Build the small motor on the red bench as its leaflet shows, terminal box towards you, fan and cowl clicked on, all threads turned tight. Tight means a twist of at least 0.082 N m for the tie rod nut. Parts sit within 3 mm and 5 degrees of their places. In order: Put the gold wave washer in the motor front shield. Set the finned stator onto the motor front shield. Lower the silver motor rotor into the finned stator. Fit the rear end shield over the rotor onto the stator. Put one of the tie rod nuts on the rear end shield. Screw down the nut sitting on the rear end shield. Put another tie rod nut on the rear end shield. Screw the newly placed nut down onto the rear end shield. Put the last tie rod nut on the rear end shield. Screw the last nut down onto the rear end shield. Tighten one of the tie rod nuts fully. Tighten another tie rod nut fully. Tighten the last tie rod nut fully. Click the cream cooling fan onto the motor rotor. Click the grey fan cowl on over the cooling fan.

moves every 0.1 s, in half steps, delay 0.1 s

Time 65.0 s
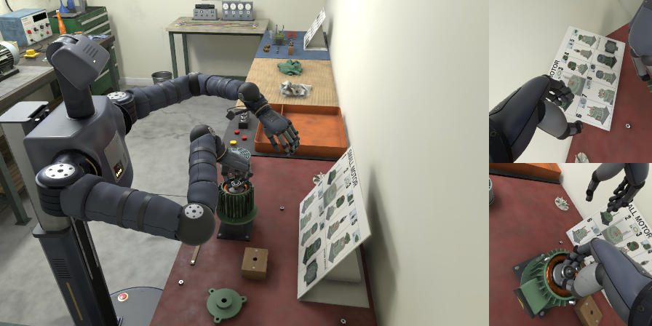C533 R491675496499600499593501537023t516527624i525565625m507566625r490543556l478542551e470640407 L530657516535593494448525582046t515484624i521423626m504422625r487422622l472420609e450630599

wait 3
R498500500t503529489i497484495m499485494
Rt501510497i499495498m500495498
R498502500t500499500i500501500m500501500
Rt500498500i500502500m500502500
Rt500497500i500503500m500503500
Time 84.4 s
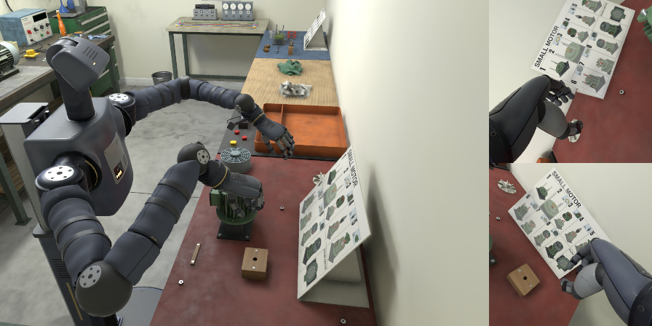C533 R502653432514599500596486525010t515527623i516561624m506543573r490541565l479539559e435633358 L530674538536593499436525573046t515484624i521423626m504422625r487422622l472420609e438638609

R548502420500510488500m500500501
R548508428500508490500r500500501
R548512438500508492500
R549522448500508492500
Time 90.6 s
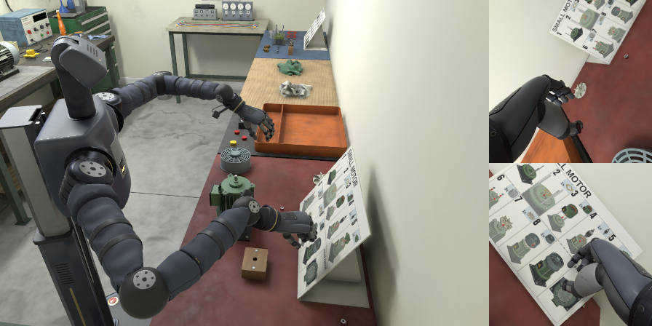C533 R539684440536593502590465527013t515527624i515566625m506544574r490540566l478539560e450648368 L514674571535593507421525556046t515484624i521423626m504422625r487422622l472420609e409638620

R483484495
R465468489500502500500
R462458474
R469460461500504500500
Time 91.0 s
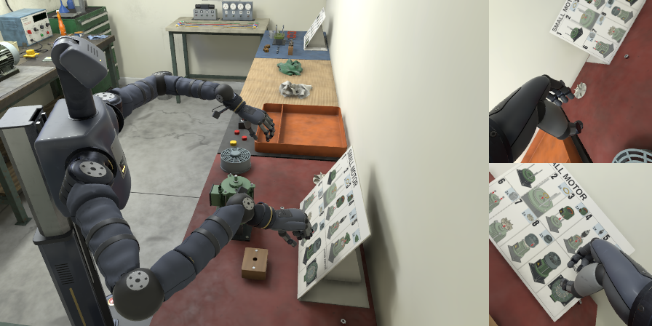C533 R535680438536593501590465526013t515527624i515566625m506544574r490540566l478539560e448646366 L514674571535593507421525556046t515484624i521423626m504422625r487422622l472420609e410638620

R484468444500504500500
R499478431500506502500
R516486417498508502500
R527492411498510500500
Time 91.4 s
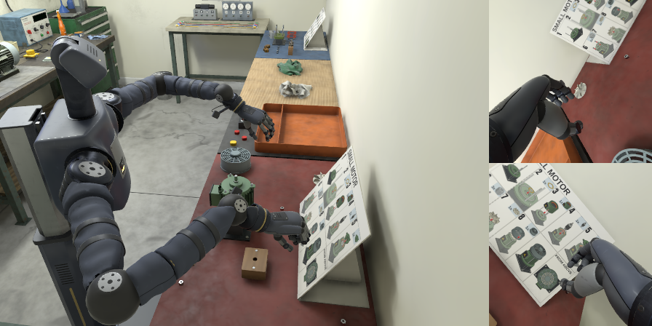C533 R532674425536593500591465523013t515527624i515566625m506544574r490540566l478539560e439640360 L514674571535593507421525556046t515484624i521423626m504422625r487422622l472420609e409638620

R533504415498510500500
R537514424498510500500
R539526436498510500500
R540538449498508500500
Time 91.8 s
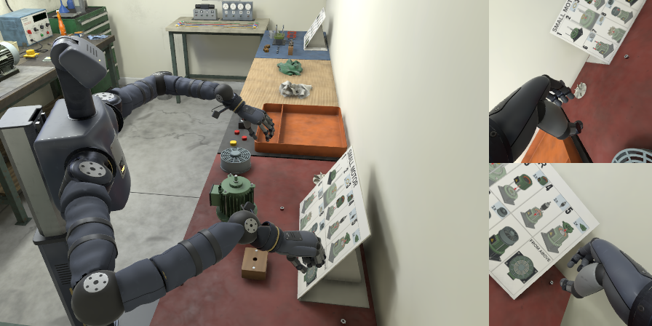C533 R540675407536593496592465516013t515527624i515566625m506544574r490540566l478539560e435638357 L514674571535593507421525556046t515484624i521423626m504422625r487422622l472420609e409638620

R542550463500506500500
R542558473500506500500
R541568485498506500500
R540572495498506500500e536528523
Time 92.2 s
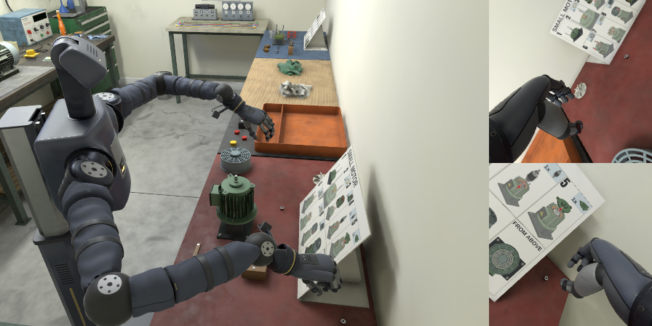C533 R549687400535593494593466512013t515527624i515566625m506544574r490540566l478539560e438641359 L514674571535593507421525556046t515484624i521423626m504422625r487422622l472420609e409638620

R532562502
R524544504
R509524504
hold
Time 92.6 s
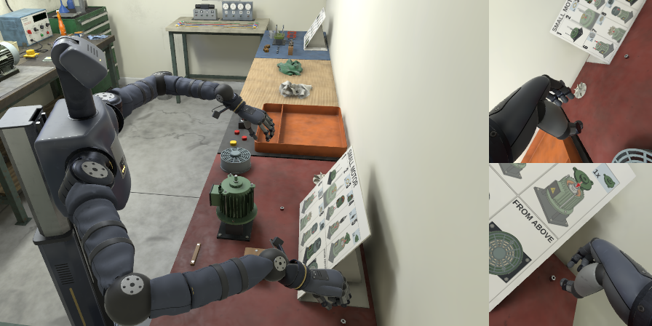C533 R555699400535593492593466510013t515527624i515566625m506544574r490540566l478539560e445647364 L514674571535593507421525556046t515484624i521423626m504422625r487422622l472420609e409638620

hold
hold
R513508496500488508500
R526514493503476519500
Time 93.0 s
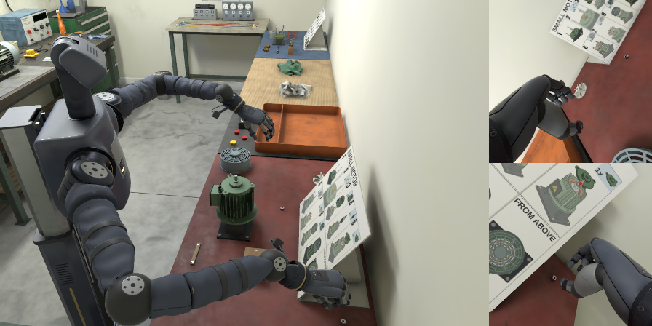C533 R555699400535594493593466511013t515527624i515566625m506544574r490540566l478539560e445647364 L514674571535593507421525556046t515484624i521423626m504422625r487422622l472420609e409638620

R528514493502470521500
R519512495502468523500
R515514497499464524500
R513516498499458526500
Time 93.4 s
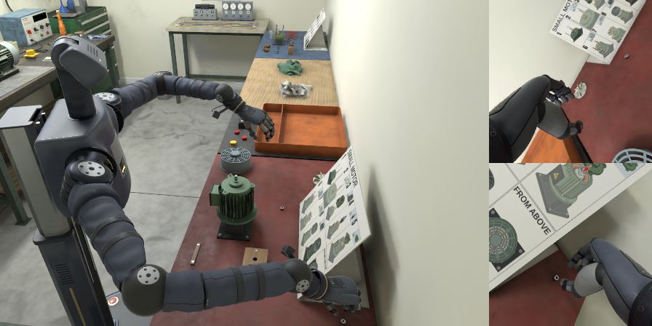C533 R560703399519598500593482532013t515527624i515566625m506544574r490540566l478539560e451646368 L514674571535593507421525556046t515484624i521423626m504422625r487422622l472420609e409638620

R510526502497456528500
R507534503496466522500
R506538503497478514500
R500534498
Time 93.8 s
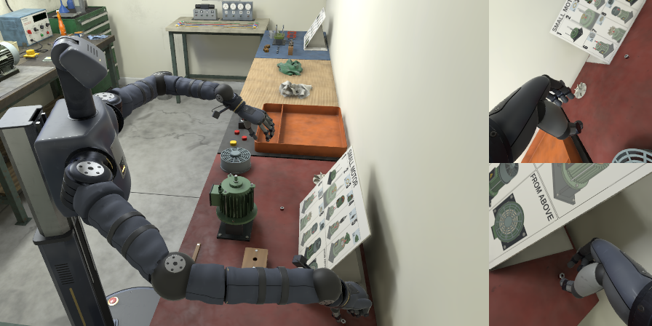C533 R561709399502600501583498556013t515527624i515566625m506544574r490540566l478539560e463649379 L514674571535593507421525556046t515484624i521423626m504422625r487422622l472420609e409638620

R498528498
R498514498498500500500
hold
hold
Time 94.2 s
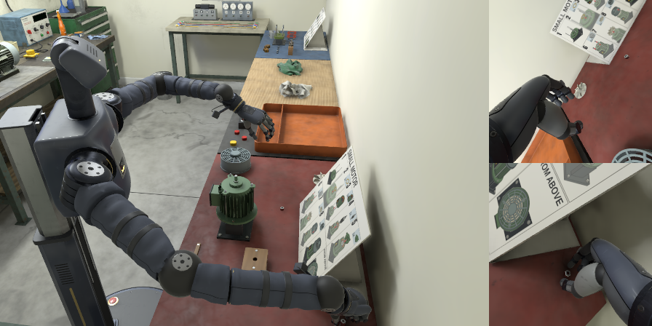C533 R561714399500600500582500558013t515527624i515566625m506544574r490540566l478539560e465652383 L514674571535593507421525556046t515484624i521423626m504422625r487422622l472420609e409638620

Rt500506500i500497500
hold
Ri500496500
R500500500t500505500i500496500
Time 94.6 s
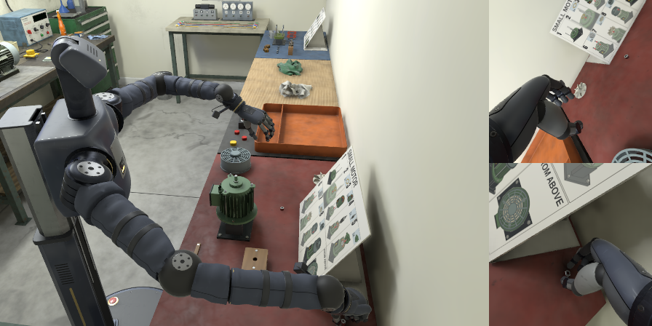C533 R561714399500600500582500558007t515531624i515564625m506544574r490540566l478539560e465652383 L514674571535593507421525556046t515484624i521423626m504422625r487422622l472420609e409638620

Rt500504500
Rt500504500i501496500
Rt500505500i501496500
Rt500501500i500499500
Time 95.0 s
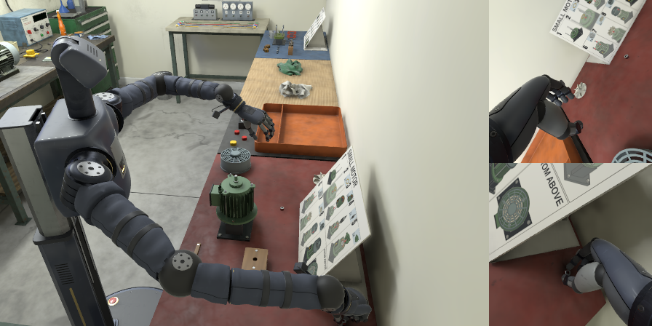C533 R561714399500600500582500558002t515535625i516560625m506544574r490540566l478539560e465652383 L514674571535593507421525556046t515484624i521423626m504422625r487422622l472420609e409638620

Rt500505498i500496498m500500499r500500499l500500499
Rt501508497i501492497m500500497r500500497l501500497
hold
Rt501508497m500500497r500500497l501501497
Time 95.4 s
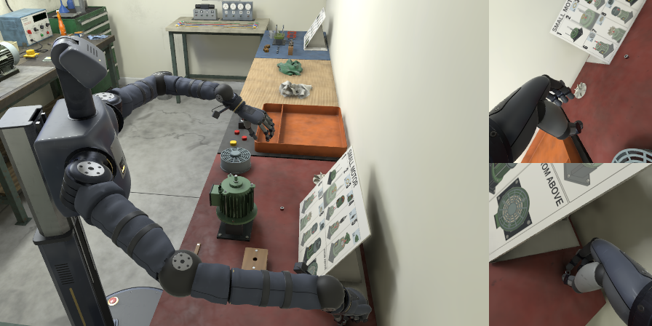C533 R561714399500600500582500558000t515537624i516559625m506544572r490540564l479539558e465652383 L514674571535593507421525556046t515484624i521423626m504422625r487422622l472420609e409638620

Rm500500497r500500497l501500498
Rm500500497l500500498
Rm500500497r500500497l500500498
R500496500
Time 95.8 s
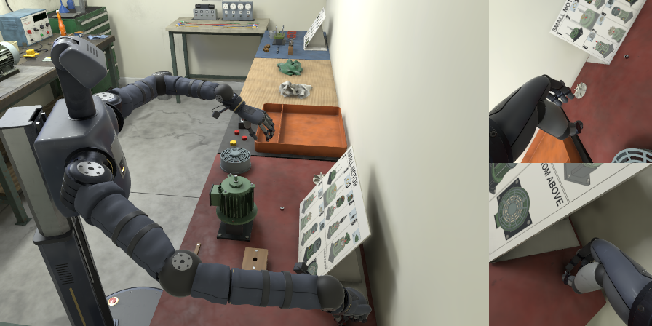C533 R561714399500600500582500558000t515537624i516559625m507544569r490540561l479540555e465652383 L514674571535593507421525556046t515484624i521423626m504422625r487422622l472420609e409638620

R500478500m500500497r500501497l500501498
R496458499
R489438496500502500500
R477424492500504500500t501507498m500500497r499501498l500501498
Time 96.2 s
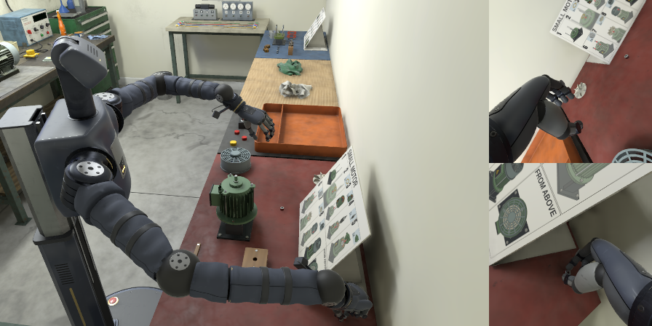C533 R560708399500600500582500558000t515537624i516560625m507544566r491541558l479541553e464650382 L514674571535593507421525556046t515484624i521423626m504422625r487422622l472420609e409638620

R460414486500504500500e457454445
R446410482502504500500
R437414480502506500500m500501499r500502499
R434422483500508500500
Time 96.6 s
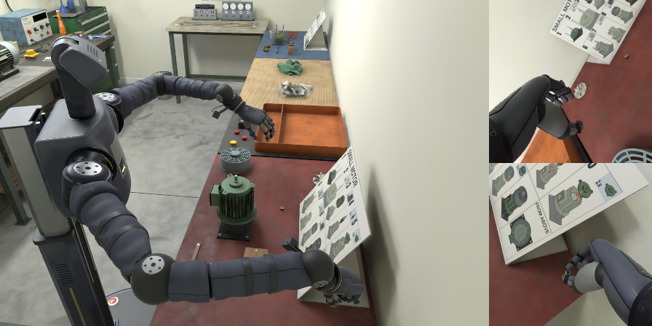C533 R551690395501600500584500555000t515537624i516559625m507544563r490542556l478542551e456641371 L514674571535593507421525556046t515484624i521423626m504422625r487422622l472420609e409638620

R435434490500508502500
R435446500502508502500
R435454512502508502500
R432460524500508500500
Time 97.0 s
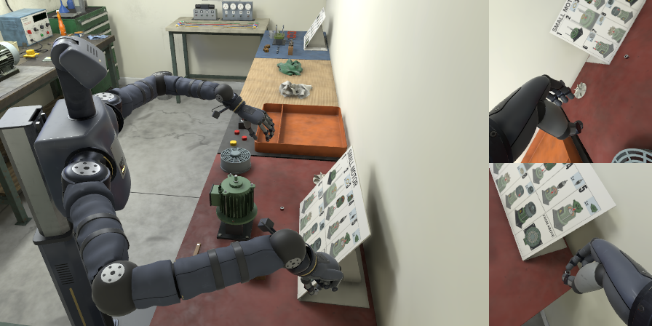C533 R537676394500600500587500550001t515537624i516559625m507545563r490543556l478542551e442636361 L514674571535593507421525556046t515484624i521423626m504422625r487422622l472420609e409638620

R428466537500510500500
R425474551500512502500
R425482563502514502500
R425488573502514500500
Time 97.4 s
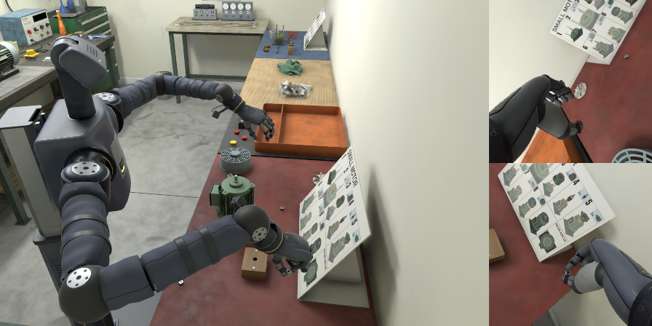C533 R522669403501600499591500542001t515537624i516559625m507545563r490543556l478542551e431633356 L514674571535593507421525556046t515484624i521423626m504422625r487422622l472420609e409638620

R424494579500516500500
R427498584500516502500
R434500591502516502500
R441500595502516502500
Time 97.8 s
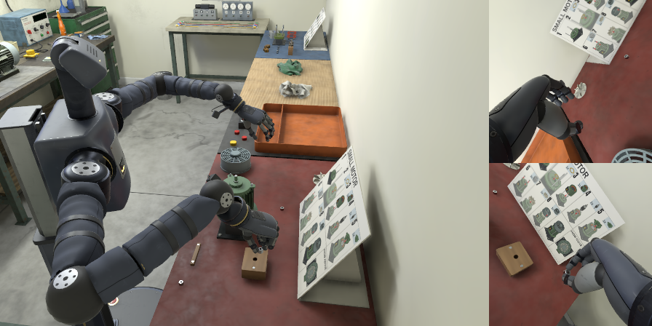C533 R506668420501600499595500531001t515537624i516559625m507545563r490543556l478542551e427632354 L514674571535593507421525556046t515484624i521423626m504422625r487422622l472420609e410638620

R447500598500514500500
R452500601500514500500e583506536
R458500602500512500500e598504551
R462500605500512502500e611504568
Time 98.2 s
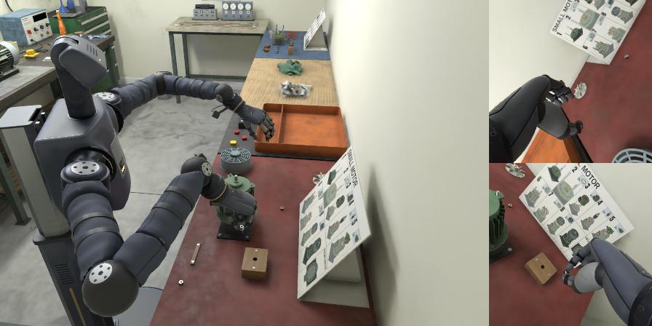C533 R494668441501600500598499521001t515537624i516559625m507545563r490543556l478542551e439633360 L514674571535593507421525556046t515484624i521423626m504422625r487422622l472420609e409637620

R465500607500510502500
R469500608500508502500
R474500607500506500500
R476500605502506500500e586494616
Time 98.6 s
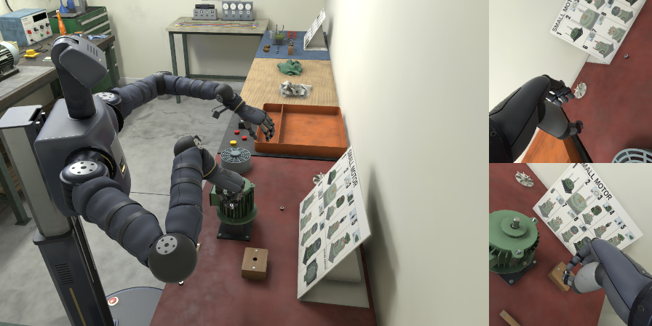C533 R487668464500600499599500514001t515537624i516559625m507545563r490543556l478542551e463635378 L514674571535593507421525556046t515484624i521423626m504422625r487422622l472420609e409637620

R480500596502504500500e567472608
R485500581500504500500e546454588
R489500557e527452564
R495498538e513460541
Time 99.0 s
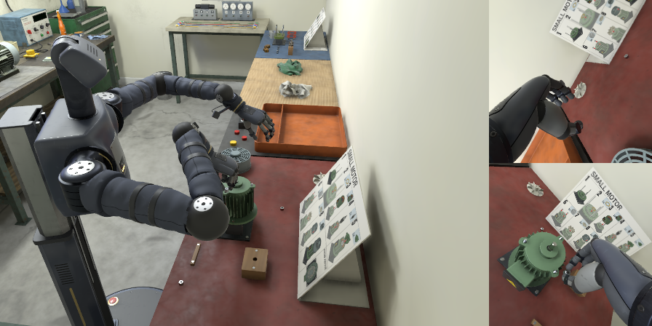C533 R484668483500600500599500511001t515537624i516559625m507545563r490543556l478542551e478630401 L514675571535593507421525556046t515484624i521423626m504422625r487422622l472420609e409638620

R497498518
hold
R500500498
hold
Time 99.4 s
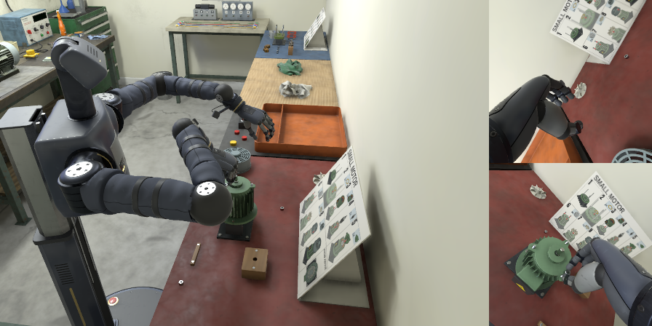C533 R483668487500600500599500511001t515537624i516559625m507545563r490543556l478542551e480624406 L514674571535593507421525556046t515484624i521423626m504422625r487422622l472420609e409638620

hold
hold
R498504498
R497508495
hold
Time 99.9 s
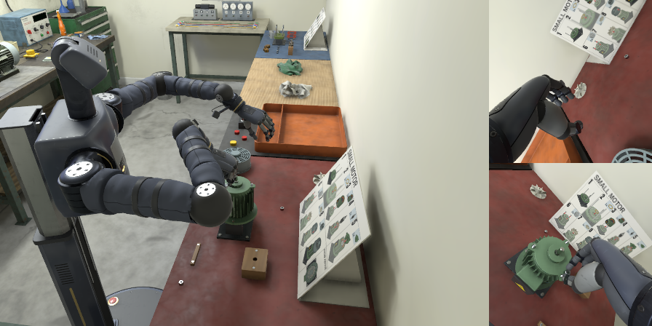C533 R483669487500600500599500511001t515537624i516559625m507545563r490543556l478542551e480625406 L514674571535593507421525556046t515484624i521423626m504422625r487422622l472420609e409638620

hold
hold
R500504500
R500508500
R500510500
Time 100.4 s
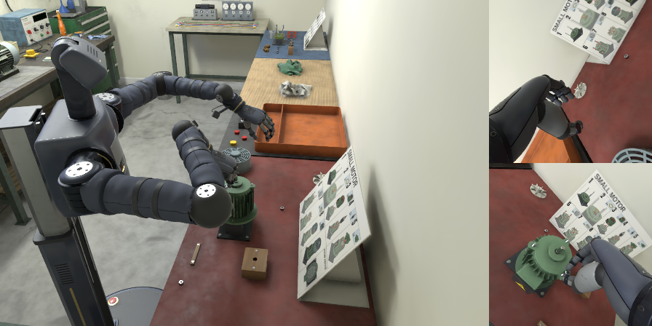C533 R483670486500600500599500511001t515537624i516559625m507545563r490543556l478542551e480625405 L514674571535593507421525556046t515484624i521423626m504422625r487422622l472420609e409638620

R500510500
hold
R500502500500502500500
hold
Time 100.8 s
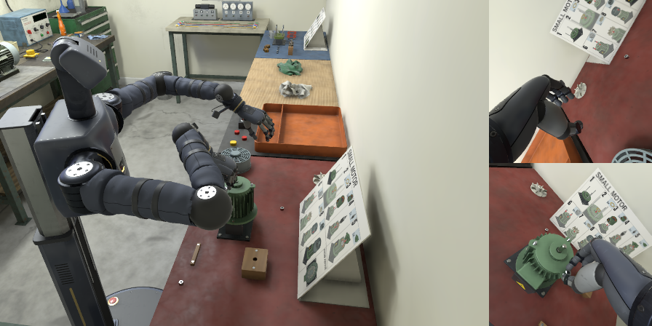C533 R483671486500600500599500511001t515536624i516559625m507545563r490543556l478542551e480626405 L514674571535593507421525556046t515484624i521423626m504422625r487422622l472420609e409638620

hold
R500492500
R500484500
R500486500
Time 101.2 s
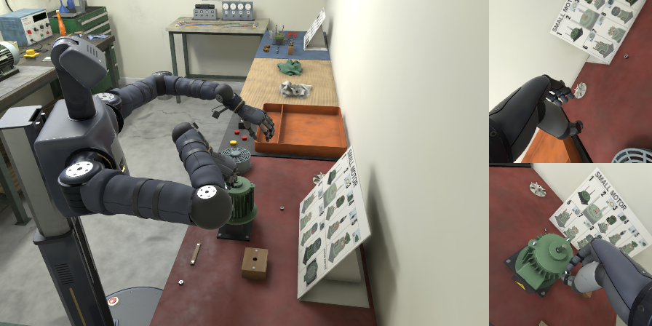C533 R483671486500600500599500510001t515536624i516559625m507545563r490543556l478542551e480626406 L514674571535593507421525556046t515484624i521423626m504422625r487422622l472420609e409638620

Rt500504499i500497499
Rt500503499i500498499m500500501r500499501
Rt499497502i499503502m499498512r500497510l501498509
Rt499499502i499502502r500497510
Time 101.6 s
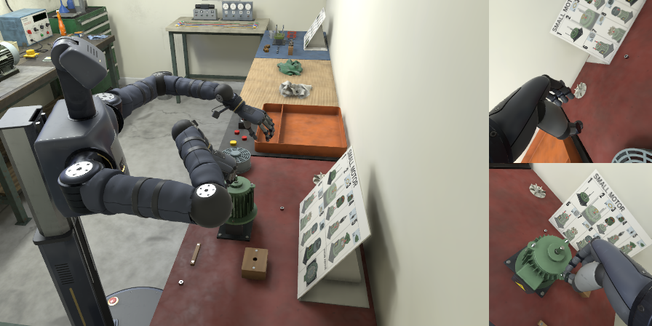C533 R483669486500600500599500510000t516542623i517554623m507545563r490543556l478541551e480625406 L514674571535593507421525556046t515484624i521423626m504422625r487422622l472420609e409638620

Rt499500502i500500502
Rt500503500i501496500
Rt500492500i499505500
Rt500485500i499512500
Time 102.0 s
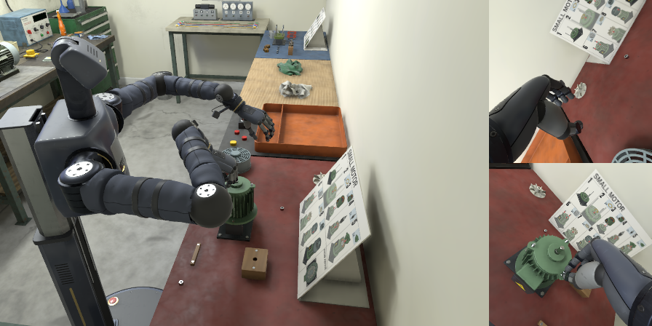C533 R483669486500600500599500510000t515541625i516555626m506543575r490540566l479539560e480625406 L514674571535593507421525556046t515484624i521423626m504422625r487422622l472420609e409638620

Rt500486500i498513500
Rt500492500i499507500
hold
hold
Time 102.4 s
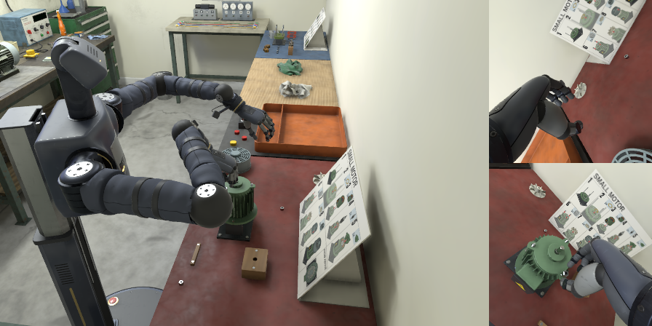C533 R483669486500600500599500510013t515527625i515567626m506543575r490540566l479539560e480625406 L514674571535593507421525556046t515484624i521423626m504422625r487422622l472420609e409638620

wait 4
R500504500
R500508500500502500500
R500510500
R500510500
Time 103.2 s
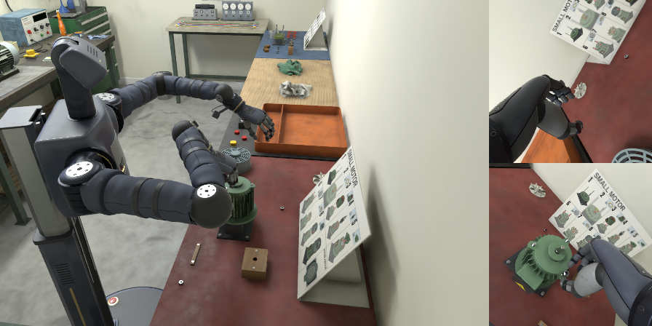C533 R483670486500600500600500510014t515526625i515567626m506543575r490540566l479539560e480626406 L514674571535593507421525556046t515484624i521423626m504422625r487422622l472420609e409638620

hold
hold
hold
R500500500t500507500i500494500
hold
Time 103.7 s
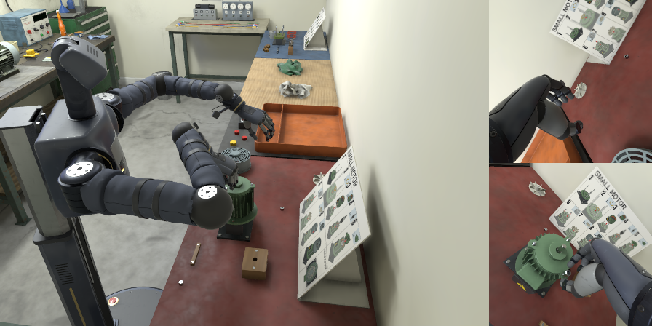C533 R483671486500600500600500509014t515526625i515567626m506543575r490540566l479539560e480627406 L514674571535593507421525556046t515484624i521423626m504422625r487422622l472420609e409638620

Ri501494500
Rt500505500i501494500
Rt500505500i501494500
Rt500505500i500496500
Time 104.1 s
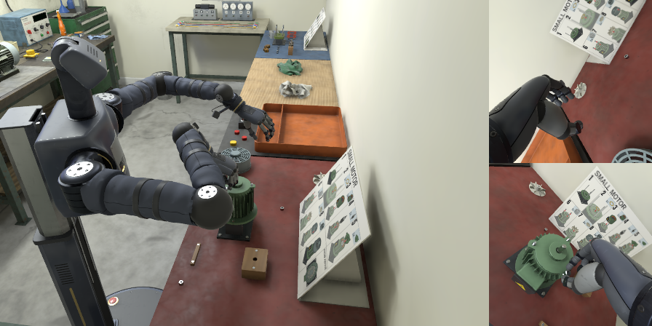C533 R483671486500600500600500509003t515534625i516560626m506543575r490540566l479539560e480627406 L514674571535593507421525556046t515484624i521423626m504422625r487422622l472420609e409638620

Rt500503499i500496499
Rt500507497i501492497m500500498r500500498l500500498
Rt501509497i502489496m500500497r500500497
Rl501500497
Rt501510497m500500497r500500497
Rm500500497r500500497l501500498
Rm500500497l500500498
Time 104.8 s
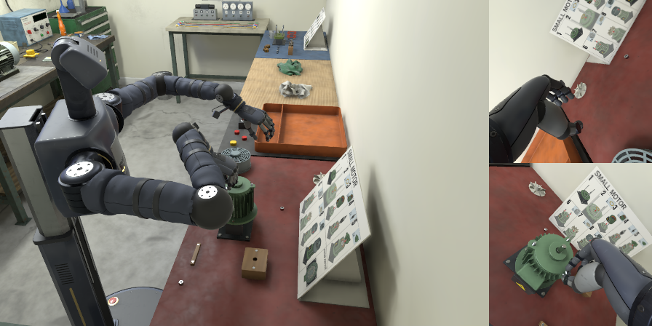C533 R483671486500600500600500509000t515536625i516558626m506544571r490540562l479540557e480627406 L514674571535593507421525556046t515484624i521423626m504422625r487422622l472420609e409638620

Rm500500497r500500497l500500498
hold
R498500500500508500500m500500497r500501497l500500498e502492511
R498500500500522500500e504472521
R500498500500536500500m500500497r500501498l500501498e505456536
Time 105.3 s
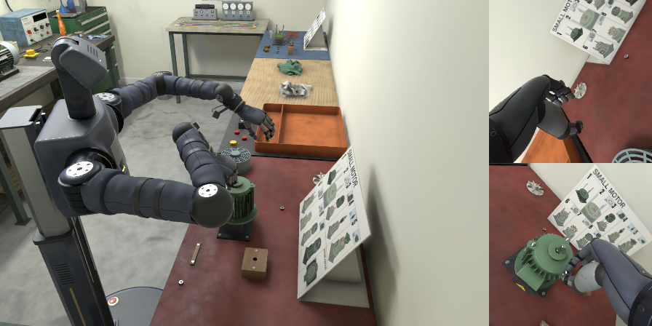C533 R483671486500600500600500505000t515536624i516558626m506544567r490540558l479540554e480626407 L514674571535593507421525556046t515484624i521423626m504422625r487422622l472420609e409638620

R500498500500548500500e506448546
R500498500500554500500m500500497r499501499l500501498e504444554
R498498500500556500500e497434557
R498498500500558500500e491428557
